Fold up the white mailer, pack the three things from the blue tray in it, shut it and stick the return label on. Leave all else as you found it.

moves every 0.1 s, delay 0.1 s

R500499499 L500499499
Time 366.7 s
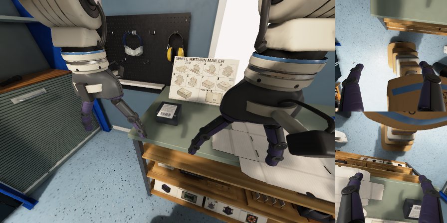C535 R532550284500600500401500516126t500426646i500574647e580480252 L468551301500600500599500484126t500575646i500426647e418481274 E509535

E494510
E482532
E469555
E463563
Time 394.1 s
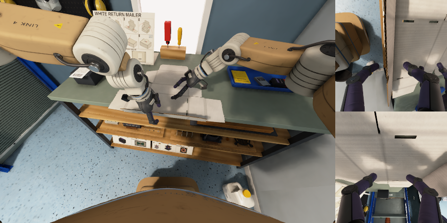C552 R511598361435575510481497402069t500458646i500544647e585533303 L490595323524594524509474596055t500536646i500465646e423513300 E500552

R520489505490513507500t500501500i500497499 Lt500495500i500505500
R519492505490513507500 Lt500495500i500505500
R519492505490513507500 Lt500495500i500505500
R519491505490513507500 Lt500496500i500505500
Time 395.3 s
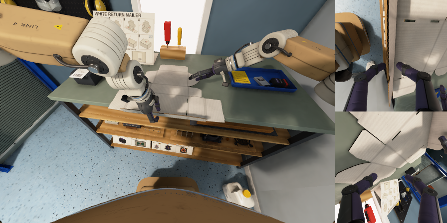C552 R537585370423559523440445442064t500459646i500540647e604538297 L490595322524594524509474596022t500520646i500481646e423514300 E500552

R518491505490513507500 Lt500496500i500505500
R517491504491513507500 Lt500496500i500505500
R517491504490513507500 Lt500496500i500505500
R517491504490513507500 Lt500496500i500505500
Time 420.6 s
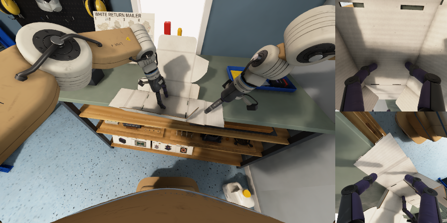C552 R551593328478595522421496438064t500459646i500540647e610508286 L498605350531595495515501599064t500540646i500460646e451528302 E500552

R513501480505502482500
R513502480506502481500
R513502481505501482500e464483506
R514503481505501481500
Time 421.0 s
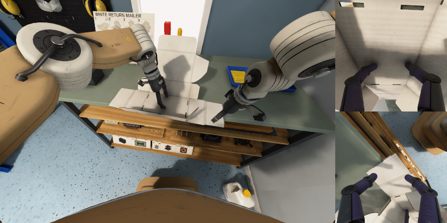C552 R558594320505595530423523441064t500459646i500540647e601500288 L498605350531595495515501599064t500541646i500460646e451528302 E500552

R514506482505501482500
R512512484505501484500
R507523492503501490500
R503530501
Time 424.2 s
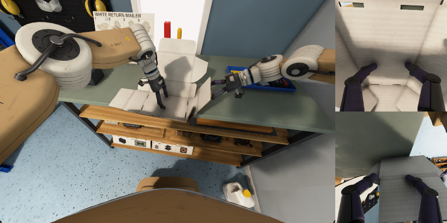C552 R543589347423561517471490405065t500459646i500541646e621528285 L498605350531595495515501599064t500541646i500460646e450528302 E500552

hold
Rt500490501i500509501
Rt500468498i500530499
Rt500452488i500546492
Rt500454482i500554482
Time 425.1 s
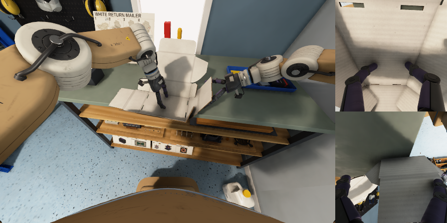C552 R542589347423562517471490405126t500402631i500601630e621528285 L498605350531595495515501599064t500540646i500460647e451528302 E500552

Rt500498497i500505495
Rt500501501i500500499 Li500496502
R493506501498498501500t500502502i500496503 Lt500499501
R484517504495495502500t500509506i500486510
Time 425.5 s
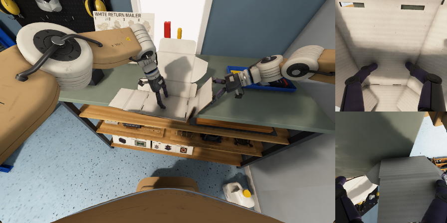C552 R542590347423561517471490405126t500400627i500602629e621528285 L498605350531595494515501599064t500541645i500461646e451528302 E500552

R478523506495492501500t500516510i500474515
R475523506498491499500t500517510i500472515
R475519505501491498500t500494497i500505496 Li500496502
R477515503502492497500t500488493i500516490 Li500496502
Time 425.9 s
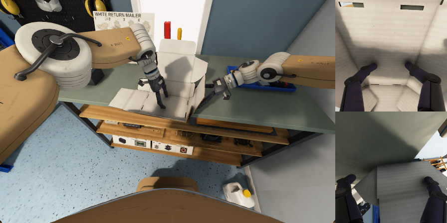C552 R533599349421561503484484403126t500416638i500581641e610533294 L498605350531595495515501599064t500540646i500460646e451528302 E500552

R483510502501495497500i500520487
Ri500512490
R497496494503501499500i500507494
R497490488507501499500i500505496 Li500497502
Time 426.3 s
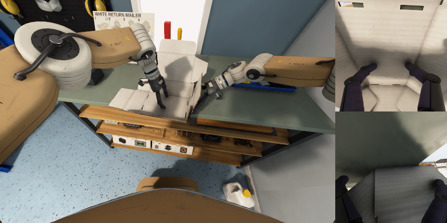C552 R528603350423564498491486401126t500402630i500599631e602535298 L498605350531595495515500599064t500540646i500459646e451528302 E500552

R495489484508501499500i500505495
R495490483506501499500
R495494482506501500500t500504503i500497503
R495499482508500500500t500507505i500493506 Lt500501501
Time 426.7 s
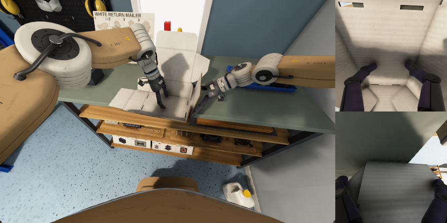C552 R527599344423564505490497401126t500402629i500599631e609531295 L498605350531595495515500599064t500540646i500459646e450528302 E500552

R497505487512500499500i500491507
R499511492516500498500t500508505i500491506e510501494
R499514494518499496500i500493504e507504496 Li500498502
R499514495517499496500t500498499i500506495e505507497
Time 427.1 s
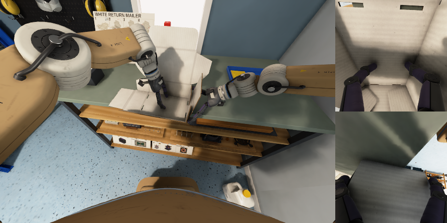C552 R526603340424563518490517402126t500405631i500591637e614532291 L498605350531595495515500599064t500540646i500459646e450528302 E500552

R499510495512499497500t500497498
R499505496t500497499 Lt500502500
hold
Rt500502501i500501499
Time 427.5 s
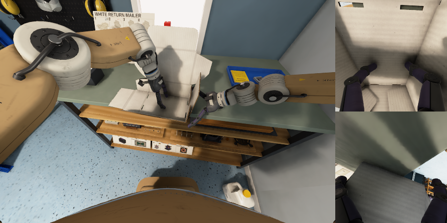C552 R527606340426562526491530405126t500399628i500597632e616534290 L498605350531595495515500599064t500540646i500459646e450527302 E500552

Rt500503502 Li500498503
R499499499500500500500t500504503 L499499498500500500500t500502501
Rt500504503 Li500498503
Rt500504503 L500500499
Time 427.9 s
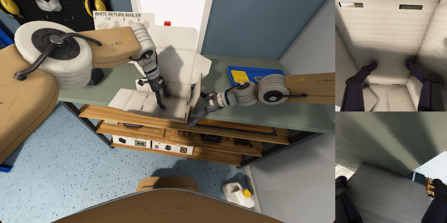C552 R527606340426562526491530405126t500401629i500597632e616534289 L498604350531595494515501599067t500542646i500458648e451527301 E500552

Lt500499500i500501500
Li500501499
R498499499501499499500 Lt500492499i500510498
R496499498 Lt500482496i500525494
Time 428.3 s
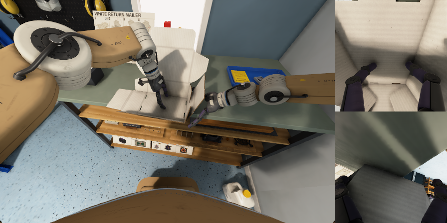C552 R527606339426562527491530405126t500403630i500597632e616534289 L498604350531595494515501599067t500541647i500458648e451527301 E500552

R495499498501498498500 Lt500476494i500534490
Lt500488497i500520494
Lt500515503i500481503
R500499499501500500500t500499500 Li500473506
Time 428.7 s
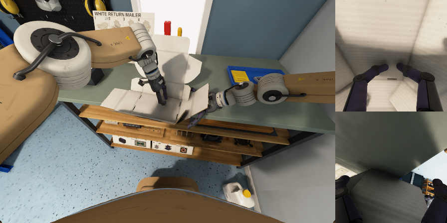C552 R526606339427563526493531405126t500404631i500597632e615533290 L498605350531595495515501599017t500521642i500487640e451527301 E500552

Rt500499499
hold
Rt500499499
Rt500499499 Lt500502500
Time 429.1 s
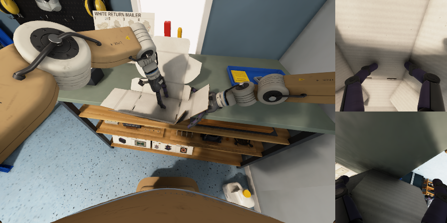C552 R526606339426562526493531405126t500403630i500597632e616533289 L498604350531595495515501599062t500539646i500461646e451527301 E500552

L498497497t500493500i500507500
L498489496t500488500i500512500
L495481495500501500500t500489500i500512500
L484484494500504500500t500493498i500511498
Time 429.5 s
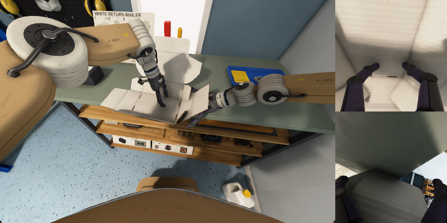C552 R526606339426562526493531405126t500402629i500597632e616533289 L498601349531595495515500599047t500531646i500468646e450526301 E500552

L474492493500506500500t500482494i500526492
L473497494500507499500t500494499i500507499
L478500495500506500500t500504502i500495502
L487506496
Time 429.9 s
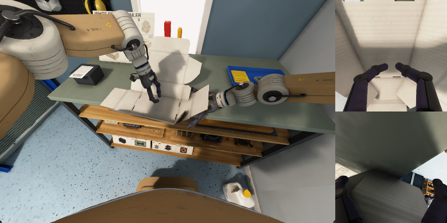C552 R526606339426563526493531405126t500402629i500597632e616533289 L489599348531595493524500597018t500519643i500484643e441521302 E500552

L496511497
L499513498
L499511498
L499506498
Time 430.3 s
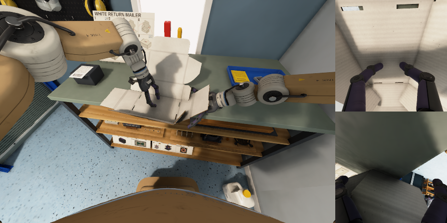C552 R526606339426562526493531405126t500402629i500597632e616533289 L487604347530595492525500597037t500528646i500474646e439523302 E500552

hold
hold
R499494502493502502500
R498489505487505504500t500500501
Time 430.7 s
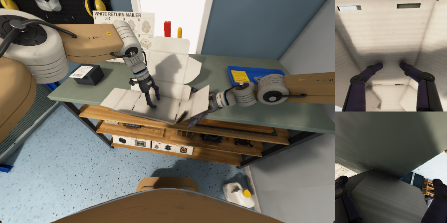C552 R526606339426563526492530405126t500402629i500597632e616533289 L487604347530595492525500597037t500527646i500473646e439524303 E500552

R497487506485506504500
R498488505484505504500
R498487506484505504500
R497488506485505504500
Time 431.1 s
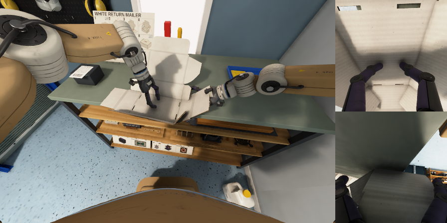C552 R525601342424563517483506402126t500402630i500597632e614532291 L487604347530595492525500597037t500527646i500473646e439524303 E500552

R494491507485504504500
R490494507487502503500
R487500505493499500500
R484506503498495499500 Li500499501
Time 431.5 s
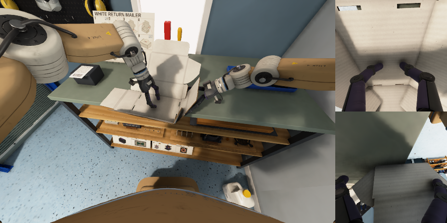C552 R522599345422562508479485403126t500402630i500598632e610533294 L487604347530595492525500597037t500528646i500474646e439524303 E500552

R484509502501494498500t500500499
R485509502502495498500
R490505501501497498500
hold
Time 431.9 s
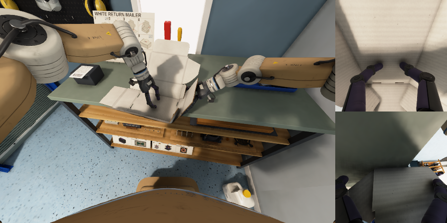C552 R516603346423563501487486402126t500402630i500598631e601534298 L487604347530595492525500597038t500528646i500473647e439524303 E500552

hold
hold
L499496498t500513500i500487500
L500493497500501499500t500527499i500472499
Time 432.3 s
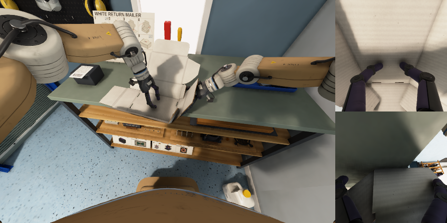C552 R516603346423564501487486402126t500402629i500598631e600534299 L487604347530595492525500597038t500528646i500473647e439524303 E500552

L503493496t500522499i500470498
L507495495500500499500t500511499i500477497
L512497494499500498500t500501500i500495499
L514498493499501498500i500504501
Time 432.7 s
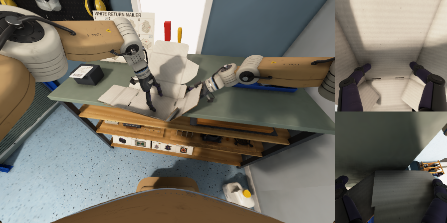C552 R516603346423564501487486402126t500402629i500597632e600534299 L489602346531595491526500597091t500551646i500443645e439523302 E500552

L514499493500501498500i500507502
L515499492500501498500i500505501
L515499492499501498500
L515499492499501498500
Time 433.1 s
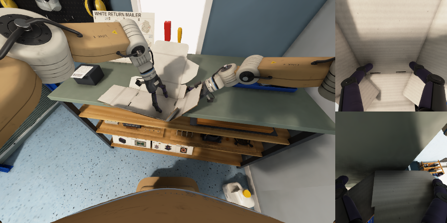C552 R516603346423564501487486402126t500402629i500597632e600534299 L497602344534594490527501596085t500551646i500449647e442523302 E500552

L515499493500500498500
L514499493500500497500
L514499492
L513499493500501498500
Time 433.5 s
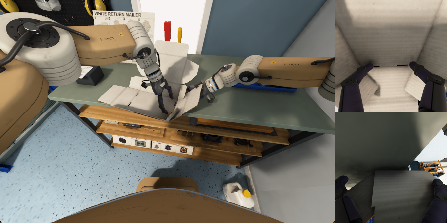C552 R516603346423564501487486402126t500402629i500597632e600534299 L504602341537592489528501596084t500551646i500450646e445525302 E500552

L512498494500501498500
L510498494499501498500
L508499494
L507500495500500499500
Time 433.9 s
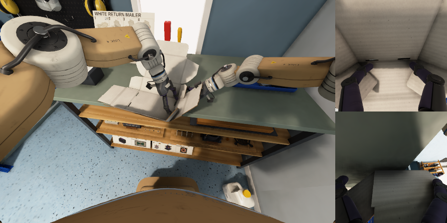C552 R516603346423564501487486402126t500402629i500598632e600534299 L509602340538592487530501596084t500551646i500450646e449526301 E500552

R498498499 L504504496
L501507497
L500506497
L500504497
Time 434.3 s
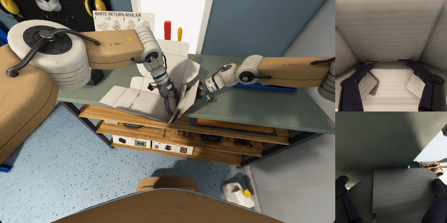C552 R516603346423564501488487402126t500402629i500598631e600534299 L510604339539591487530501596084t500551646i500450646e450527301 E500552

hold
Li500501501
R498499500
R495499503500504500500i500499501
R492498505501506500500 L501501498i500501501
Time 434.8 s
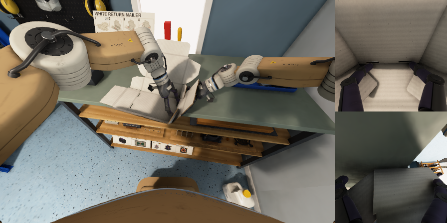C552 R516603346423564501488486402126t500402629i500598631e600535299 L510604339539591487530501595084t500551646i500450646e450527301 E500552

R491495499503505500500
R492492491505503499500i500496502
R493490486506502499500i500496502 Li500502501
R493490484506501499500i500497502e506490496
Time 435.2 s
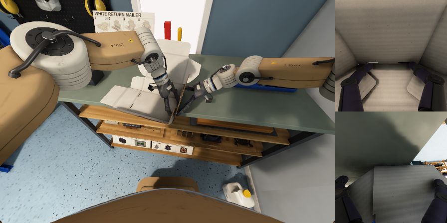C552 R514602346423564507483490402126t500402629i500599631e601534298 L510604339539591487530501595085t500550646i500449646e450527301 E500552

R493492484505501499500 Li500503501
R493495485505501499500t500501501i500501500 Li500503501
R494499486508500499500i500501500 Lt500497500i500508500
R494504487512500499500 Lt500493500i500515500
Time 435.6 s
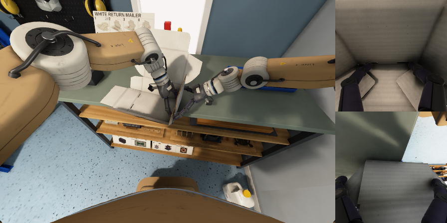C552 R512600341424564512482498402126t500401628i500596632e604531296 L510605339539591487530500595085t500548646i500447647e450527301 E500552

R496508491514500497500t500503503i500499501 Lt500489500i500521499
R497511494515500495500t500504503i500498501 Lt500494500i500515499
R498511496515500495500t500504503 Lt500501501i500504500
R498511496514499496500t500503503 Lt500507501i500495501
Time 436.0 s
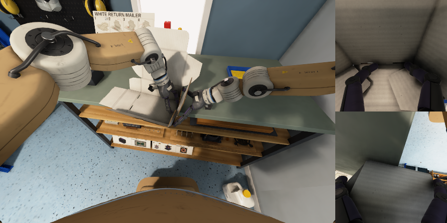C552 R511603338427564525483518403126t500402629i500598632e606532295 L511605339539591488530500596056t500537646i500464646e450528301 E500552

R498507496509499497500t500503503i500501500 Lt500509501i500492501
Lt500510500i500491500
Lt500510500i500491500
Rt500504503 Lt500509500i500493500
